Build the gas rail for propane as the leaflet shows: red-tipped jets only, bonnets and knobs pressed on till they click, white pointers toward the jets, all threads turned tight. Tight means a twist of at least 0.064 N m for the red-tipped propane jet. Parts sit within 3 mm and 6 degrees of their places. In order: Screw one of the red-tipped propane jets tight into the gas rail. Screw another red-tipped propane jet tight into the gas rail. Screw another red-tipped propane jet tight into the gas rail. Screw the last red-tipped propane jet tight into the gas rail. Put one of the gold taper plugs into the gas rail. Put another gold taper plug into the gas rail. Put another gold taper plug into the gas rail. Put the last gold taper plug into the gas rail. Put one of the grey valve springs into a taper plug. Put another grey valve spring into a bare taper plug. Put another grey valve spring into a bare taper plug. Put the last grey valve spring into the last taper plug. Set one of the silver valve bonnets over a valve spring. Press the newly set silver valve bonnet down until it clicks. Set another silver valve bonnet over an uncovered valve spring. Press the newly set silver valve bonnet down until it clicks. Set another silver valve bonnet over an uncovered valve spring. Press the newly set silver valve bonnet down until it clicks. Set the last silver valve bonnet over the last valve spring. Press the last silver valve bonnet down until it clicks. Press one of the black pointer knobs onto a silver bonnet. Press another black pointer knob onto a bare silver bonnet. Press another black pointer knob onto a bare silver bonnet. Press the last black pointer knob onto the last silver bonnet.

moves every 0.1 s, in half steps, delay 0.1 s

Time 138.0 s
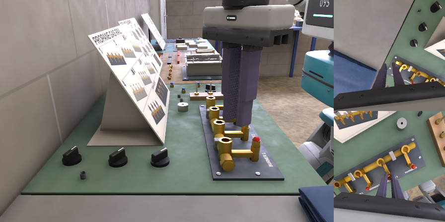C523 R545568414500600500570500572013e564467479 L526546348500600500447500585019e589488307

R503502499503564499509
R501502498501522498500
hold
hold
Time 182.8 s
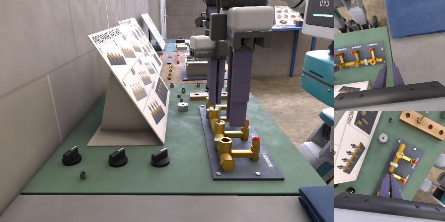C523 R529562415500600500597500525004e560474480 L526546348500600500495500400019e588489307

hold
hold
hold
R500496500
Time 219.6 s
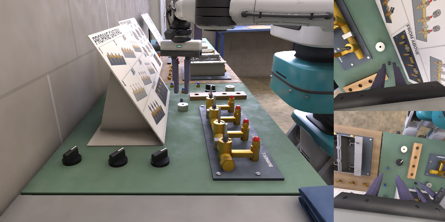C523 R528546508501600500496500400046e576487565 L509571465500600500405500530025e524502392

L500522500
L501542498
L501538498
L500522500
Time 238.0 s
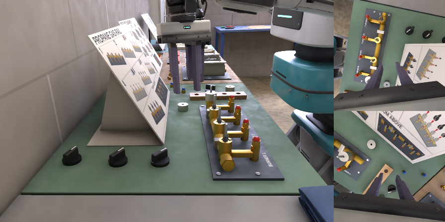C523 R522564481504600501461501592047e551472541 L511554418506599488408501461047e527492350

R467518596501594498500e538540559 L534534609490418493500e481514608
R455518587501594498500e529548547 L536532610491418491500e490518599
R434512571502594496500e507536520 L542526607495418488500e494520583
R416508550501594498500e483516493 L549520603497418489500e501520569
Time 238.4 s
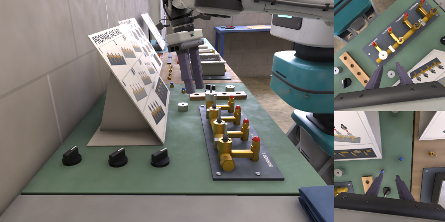C523 R514568502507600497533500594047e561481554 L520562443520597487448500414047e523494375

R403504528501594498500e465504472 L557514601498418487500e502518551
R397502510498594499500e454500459 L565508599500418487500e503514536
R394502502498594499500 L571502595503418486500e502510517
R395500500499594502500 L575498593505416487500
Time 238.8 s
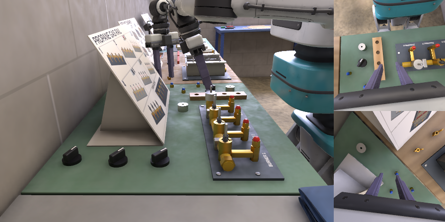C523 R492569508505600492588499548047e554483550 L534564465533594502509499400047e524498388

R394500498499594502500 L575498593507416488500
R396500499499592502500 L573500592508420489500
R406500497498582504500 L564504580510428490500
R421500499498570504500 L554506565511438492500e503480506
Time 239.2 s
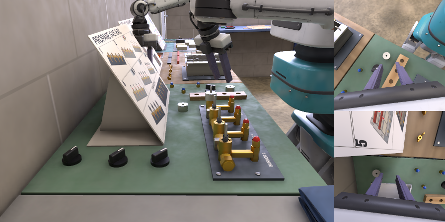C523 R470569509499599489598499479047e542486538 L550565485532591526565499424047e524499392

R442498498500550504500 L537512545509456496500
R463500496501530503500 L521514525506472497500
R481500497501514503500 L509508509
L501502503
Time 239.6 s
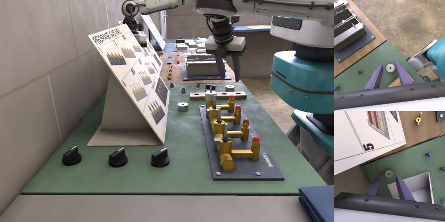C523 R459569509494599490585499448047e536490528 L558568493526588539584499446047e525495394

R500500500499500502500 L500500500
R500500500 L500500500500500500500
R498500499500500500500
hold
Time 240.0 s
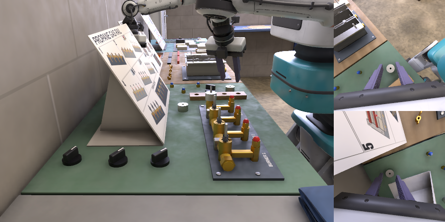C523 R458569509493599490585500447047e536490528 L558568493526588540585499447047e525496394

R501500498
hold
L500504500
L501520498
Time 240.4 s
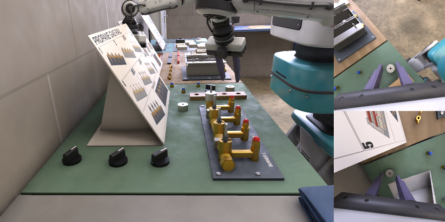C523 R459569509493599490585500447047e536489528 L558568493526588540585499447047e525496394

L504538497501498503500
L504536497
L501522498500500500500
L498512499
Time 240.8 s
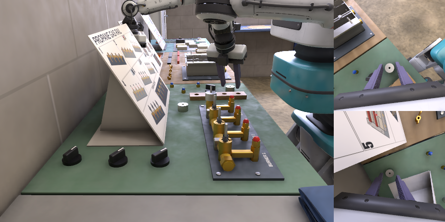C523 R459569509493599490585500447047e536489528 L558574493524588540585501447047e525498394

hold
hold
L500498500500500500460
L500498500500500500460
L500500500500500500460
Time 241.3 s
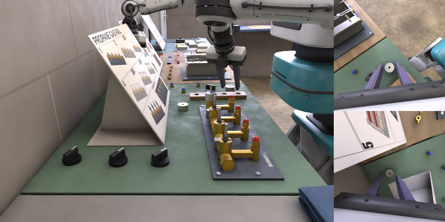C523 R459569509493599490585500447047e536489528 L558575493525588540585500447047e525499394

hold
L500500500500500500469
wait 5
L500478500
L499452497500502500500
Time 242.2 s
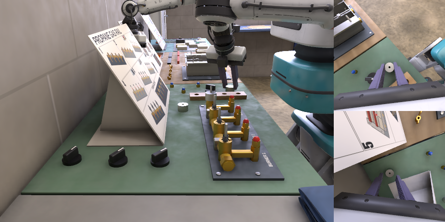C523 R459569509494599490585500447047e536489528 L558575493525588540585500447031e525498394

L495428484500504500500
L489416465500506500500e499456461
R500500500 L480426435500506500500
L474446409500506500500
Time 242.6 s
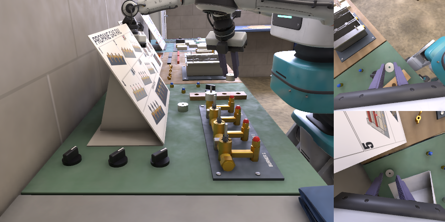C523 R459569509494599490585500447047e536489528 L556558487525588540583501444031e524490385

L469468393498506499500
L467486384498506499500
L465494384498508499500
L465494384498508499500
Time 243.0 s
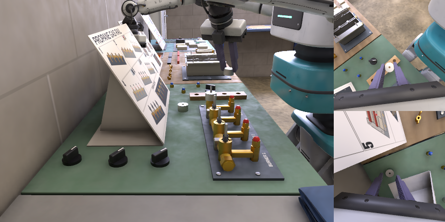C523 R459569509493599490585500447047e536489528 L550552467526588539581502442031e524490366

L468494383498506499500e533512393
L468494383496506498500e540508401
L465494384496506498500e546512407
L465494384498506499500e552514412
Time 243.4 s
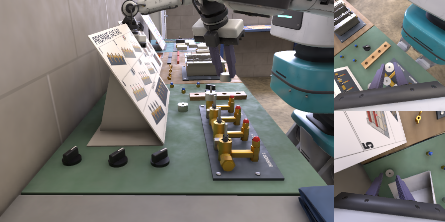C523 R459569509493599490585500447047e536489528 L541550438529588537578501437031e533494336

L465494384498508499500e554514420
L466496382498508499500e555514432
L465496384498506499500e555512441
L466494386498506499500e552510451
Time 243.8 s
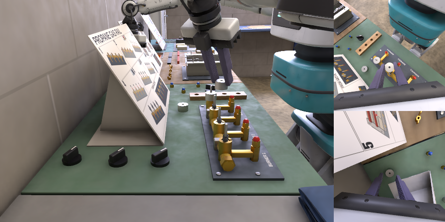C523 R459568509493599490585500447047e536489528 L534548416530588536575501434031e543497323

L469494397498506499500e547504459
L474496413
L481498438497504501500
L488500459
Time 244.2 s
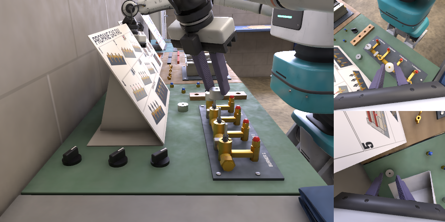C523 R459569509493599490585500447047e536489528 L526547392532588535573501431031e554498312

L493500480
hold
hold
hold
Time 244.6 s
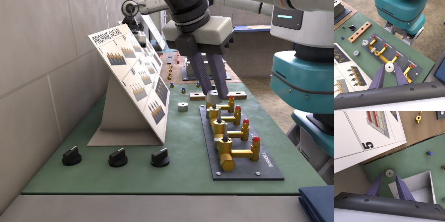C523 R459569509493599490585500447047e536489528 L525547388532588534572501430031e555498312

hold
L511510513
L521518525499500497500
L519520524
L512520516
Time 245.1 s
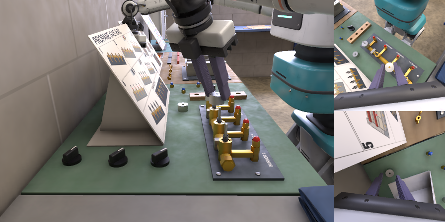C523 R459569509493599490585500447047e536489528 L527549391533588534572500430031e554499312

L508526507
L502530501
L498524499
L500518500
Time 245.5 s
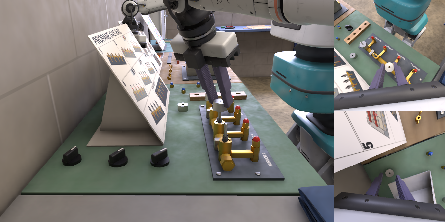C523 R459569509493599490585500447047e536489528 L529554393533588534572500430031e554501312

L500514500
L500512500
L500514500
L502516501
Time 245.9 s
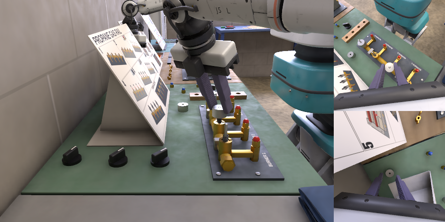C523 R459569509493599490585500447047e536489528 L529558393533588534572500430031e554502312

L502514501
L500512500
hold
hold
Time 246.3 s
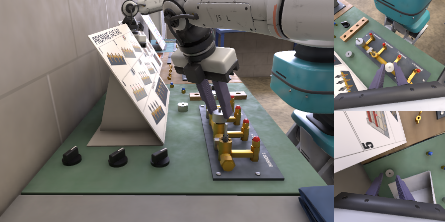C523 R459569509493599490585500447047e536489528 L529561393533588534572500430031e554503312

hold
L500504500
L498510499
L500510500
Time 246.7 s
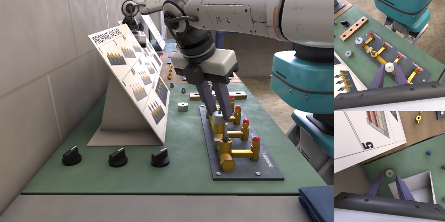C523 R459569509493599490585500447047e536489528 L529562393533588534572500430031e554504312

L500506500500500500510
L500502500499500502509
hold
hold
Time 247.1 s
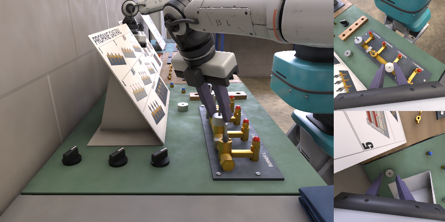C523 R459569509493599490585500447047e536489528 L529563393533588534572500431031e554504312

hold
hold
L500498500
L500486500
L498476499499500502500
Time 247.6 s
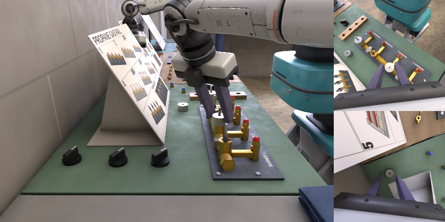C523 R459569509494599490585500447047e536489528 L529563393533588533572500431040e554504312

L496484495486500513500
L495496493472500526500
L496500495464502533500e479464518
L498502499463500535500
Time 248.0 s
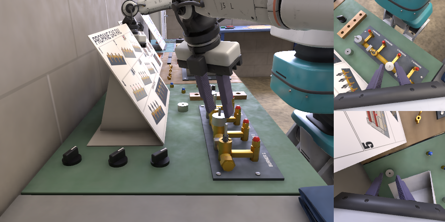C523 R459569509494599490585500447047e536489528 L528560392523594524572500431040e553501313

L500504500469500529500
L500504500478500520500
L500502500490500510500
L500500500498500504473
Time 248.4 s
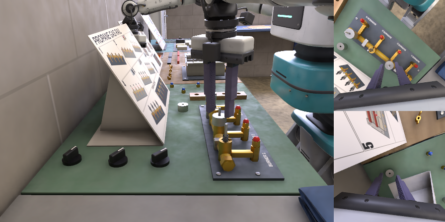C523 R459569509494599490585500447047e536489528 L528560392501600501572500430040e547494319

hold
hold
hold
hold
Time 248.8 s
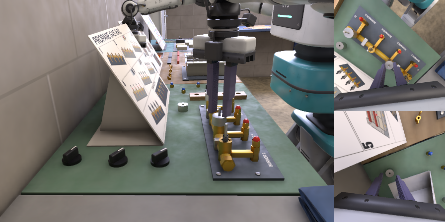C523 R459569509494599490585500447047e536489528 L528560392500600500572500430013e547494319

hold
L500502500
L500506500
L500512500
L500512500
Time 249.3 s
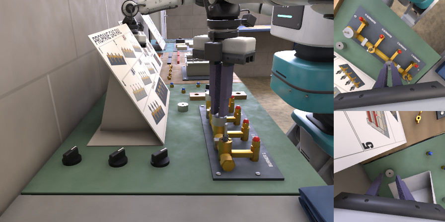C523 R459569509493599490585500447047e536489528 L528561392500600500572500430013e547494319

L502514501
L502518501
L502524501
L500526500499500497500
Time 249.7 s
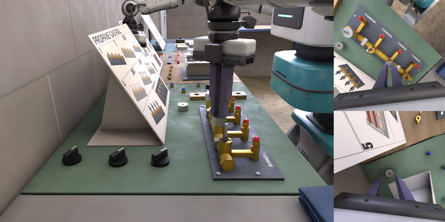C523 R459568509493599490585500447047e536489528 L528562392499600500572501431013e547495319

L500528500
hold
hold
R498504499 L500514500
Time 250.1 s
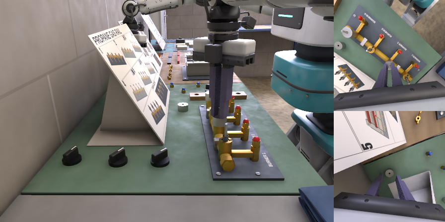C523 R459568509493599490585500447047e536489528 L528562392500600500572500431013e546495319

R497508501 L500500500
R499522502 L500484500
R502536501 L499468497500500500534
R502534501 L496460478
